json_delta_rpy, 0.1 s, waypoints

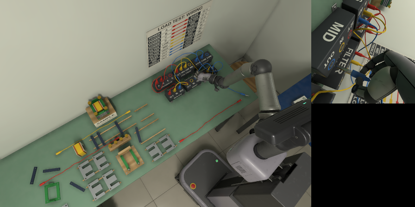R 585 -282 96, 80 -38 -47, 49 86 15, 2, tips 15 27 91, 16 46 92, 5 37 54, -8 36 47. Base. Camera 224 442 1329, 28 -28 -92, -68 -73 1

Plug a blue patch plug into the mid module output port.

{"arm": {"position": {"x": -0.3, "y": -0.1, "z": -7.8}, "rotation": {"roll": -0.7, "pitch": -1.5, "yaw": 0.0}, "grip": 0.00, "thumb": {"thumb_x": 0.1, "thumb_y": 5.1, "thumb_z": -2.1}, "index": {"index_x": 0.5, "index_y": -4.9, "index_z": -2.8}, "middle": {"middle_x": 0.0, "middle_y": 0.1, "middle_z": 0.4}, "ring": {"ring_x": 0.0, "ring_y": -0.9, "ring_z": 0.8}}, "base": {"forward": -0.1, "left": 0.1, "turn_left": 0.0}}
